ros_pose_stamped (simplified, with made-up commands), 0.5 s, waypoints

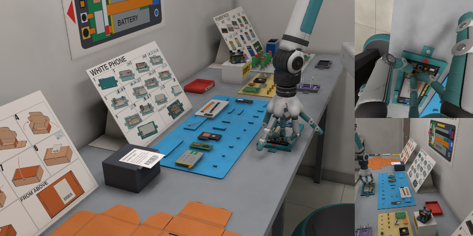R 392 244 22, 1 1 -100, 54 -84 0, 18, tips 0 -17 133, 113 -37 129, 10 14 133, -10 14 133, -112 -37 129. Base. Camera 519 1361 576, 16 -90 -39, -99 -15 -6
pose: {position: {x: 0.3919, y: 0.2441, z: 0.0216}, orientation: {x: -0.959, y: -0.283, z: -0.008, w: 0.002}}
gripper: {position: 0.0181}
thumb: {thumb_x: 0.0000, thumb_y: -0.0169, thumb_z: 0.1326}
index: {index_x: 0.1126, index_y: -0.0367, index_z: 0.1291}
middle: {middle_x: 0.0104, middle_y: 0.0139, middle_z: 0.1326}
ring: {ring_x: -0.0100, ring_y: 0.0137, ring_z: 0.1325}
little: {little_x: -0.1123, little_y: -0.0367, little_z: 0.1292}
base: {forward: 0.0000, left: 0.0000, turn_left: 0.000}

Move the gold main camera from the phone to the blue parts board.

pose: {position: {x: 0.3910, y: 0.2442, z: 0.0166}, orientation: {x: -0.959, y: -0.283, z: -0.008, w: 0.002}}
gripper: {position: 0.0182}
thumb: {thumb_x: 0.0000, thumb_y: -0.0163, thumb_z: 0.1329}
index: {index_x: 0.1124, index_y: -0.0368, index_z: 0.1295}
middle: {middle_x: 0.0094, middle_y: 0.0130, middle_z: 0.1326}
ring: {ring_x: -0.0104, ring_y: 0.0136, ring_z: 0.1323}
little: {little_x: -0.1122, little_y: -0.0365, little_z: 0.1288}
base: {forward: 0.0000, left: 0.0001, turn_left: 0.000}
